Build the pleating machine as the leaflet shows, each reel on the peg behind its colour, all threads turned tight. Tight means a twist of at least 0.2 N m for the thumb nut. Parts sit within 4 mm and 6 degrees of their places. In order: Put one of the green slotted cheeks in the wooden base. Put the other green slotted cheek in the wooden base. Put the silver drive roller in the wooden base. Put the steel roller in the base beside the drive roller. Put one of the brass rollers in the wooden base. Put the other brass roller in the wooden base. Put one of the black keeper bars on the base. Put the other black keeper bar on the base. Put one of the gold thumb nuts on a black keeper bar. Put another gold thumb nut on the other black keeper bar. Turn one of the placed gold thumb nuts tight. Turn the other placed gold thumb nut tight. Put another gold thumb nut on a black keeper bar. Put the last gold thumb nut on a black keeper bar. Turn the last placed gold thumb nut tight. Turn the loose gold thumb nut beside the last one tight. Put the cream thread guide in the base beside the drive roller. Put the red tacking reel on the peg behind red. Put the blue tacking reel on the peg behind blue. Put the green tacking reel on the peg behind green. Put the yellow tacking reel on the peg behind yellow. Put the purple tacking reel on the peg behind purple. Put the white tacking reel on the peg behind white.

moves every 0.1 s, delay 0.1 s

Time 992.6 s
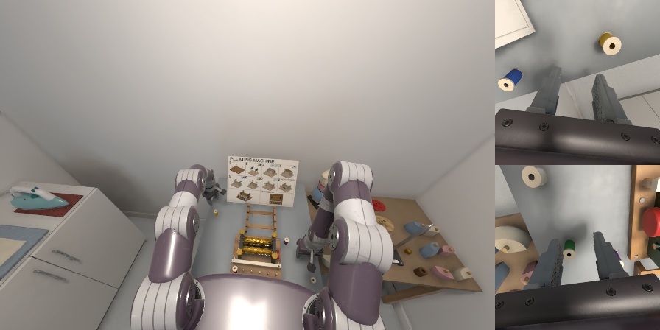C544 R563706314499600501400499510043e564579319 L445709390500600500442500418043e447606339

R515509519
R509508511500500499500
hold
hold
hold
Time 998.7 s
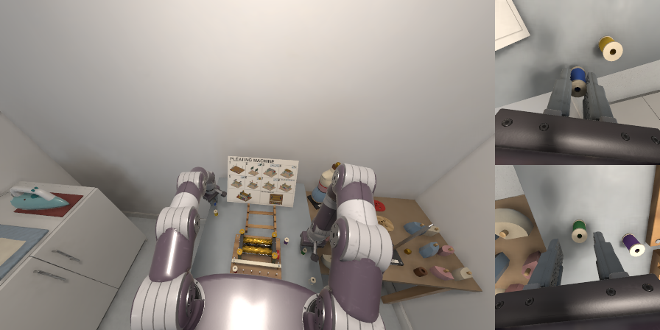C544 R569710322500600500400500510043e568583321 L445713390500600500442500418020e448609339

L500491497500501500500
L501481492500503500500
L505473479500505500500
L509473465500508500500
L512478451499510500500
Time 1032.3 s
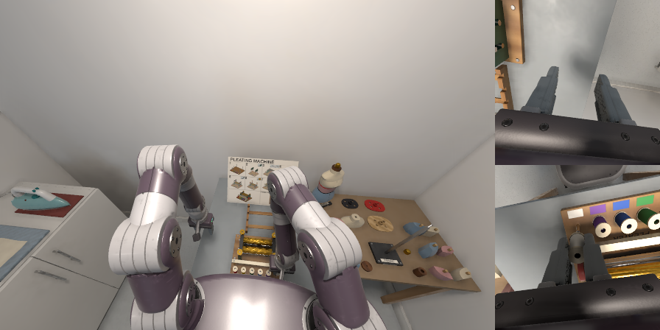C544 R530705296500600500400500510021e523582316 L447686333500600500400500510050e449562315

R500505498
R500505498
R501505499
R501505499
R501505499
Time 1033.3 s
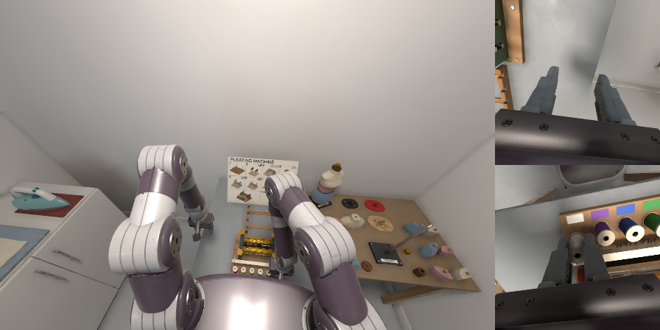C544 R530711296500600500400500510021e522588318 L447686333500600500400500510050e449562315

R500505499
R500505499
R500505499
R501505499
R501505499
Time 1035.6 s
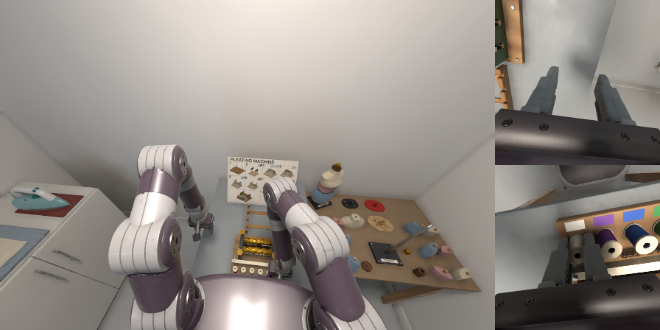C544 R530718295500600500400500510021e521596320 L447686333500600500400500510050e449562315

R500499499500500500508
hold
hold
R501497499
R501490499
R502483500
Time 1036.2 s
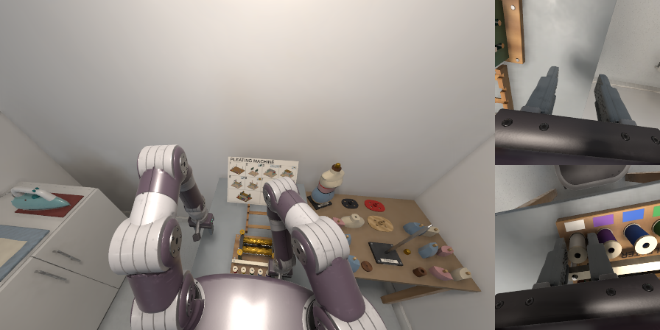C544 R530717295500600500400500510029e521595320 L447686333500600500400500510050e449562315

R504478501
R511475505
R522473513
R532473519501500500522
R538472523
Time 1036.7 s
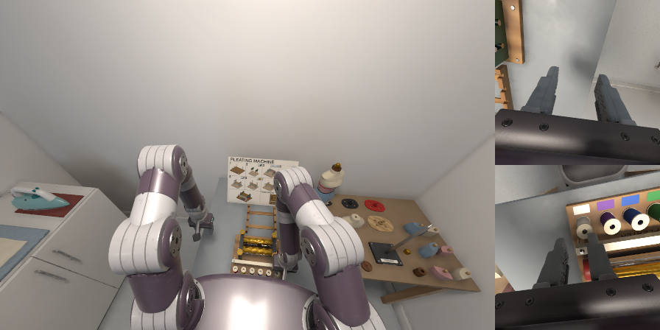C544 R535706298500600500400500510029e530582319 L447686333500600500400500510050e449562315

R539473523
R536476521
R528482516
R520487512
R512491507
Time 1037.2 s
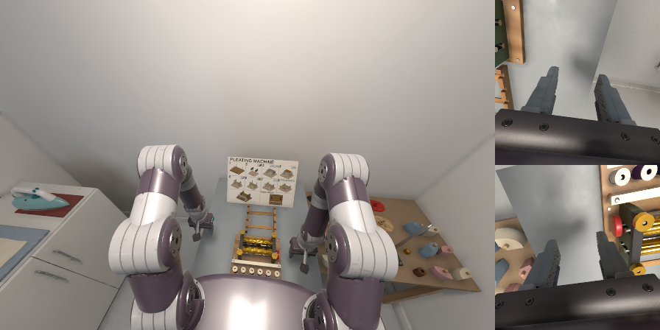C544 R552693309499600500400499510051e553566314 L447686333500600500400500510050e448562315

hold
R502499500
hold
hold
hold
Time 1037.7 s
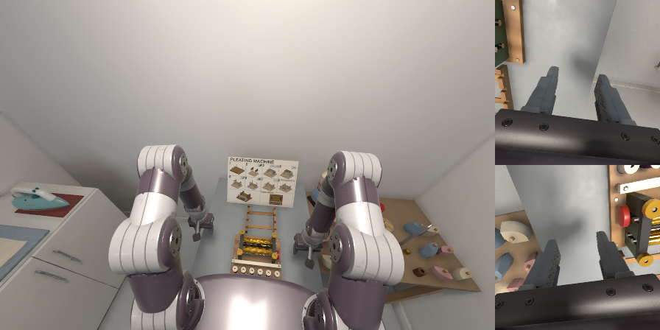C544 R556691311500600500400500510051e556564312 L447686333500600500400500510050e449562315

hold
R499499499
hold
R499499499
hold
hold
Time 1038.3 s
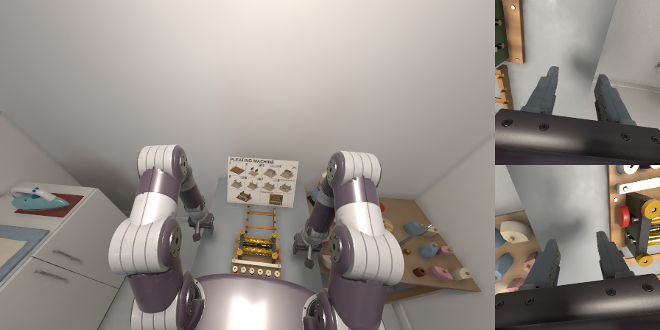C544 R556691311500600500400500510051e556564312 L447686333500600500400500510050e449562315

hold
hold
hold
hold
hold
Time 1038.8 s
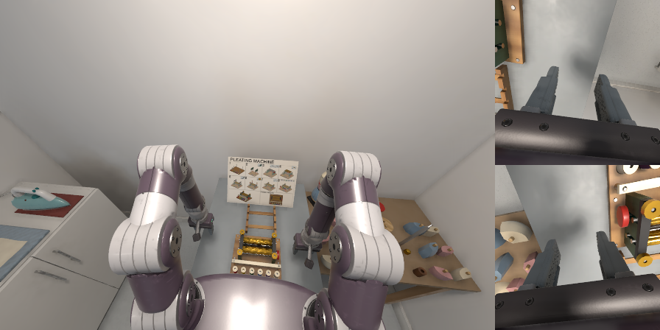C544 R556691311500600500400500510051e556564312 L447686333500600500400500510050e449562315

hold
hold
hold
hold
hold
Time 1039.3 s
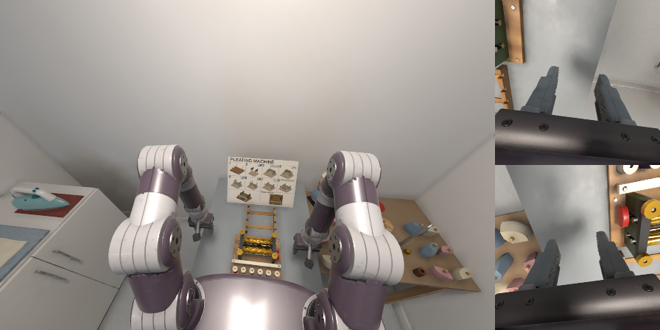C544 R556691311500600500400500510051e556564312 L447686333500600500400500510050e449562315

done
